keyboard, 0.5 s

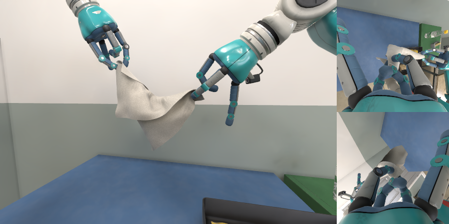R 64 -13 300, -66 62 43, -37 23 -90, 0, tips 0 -5 122, 98 0 106, 0 6 122, 17 0 79. L -122 -92 351, 46 83 33, 67 -56 49, 1, tips 0 5 121, 98 0 107, 0 -9 123, 17 0 79. Base. Head 9 6. Camera 325, 0 10 100, 100 0 0

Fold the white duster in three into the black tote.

R> d2 r38 s19 e3 l15 L> a16 f46 s10 k8 q6 l10 x1
